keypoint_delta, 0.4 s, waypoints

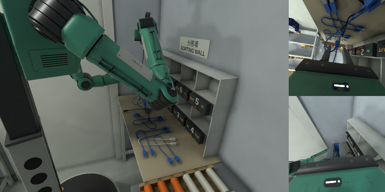R -6 93 1003, -8 42 90, 100 0 8, 15. L -6 458 975, 24 57 -78, 96 0 29, 38. Base. Camera 605, 0 42 91, 100 -1 0

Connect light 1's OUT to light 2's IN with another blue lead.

R501450500514501502484500499 L503450501 B500500500
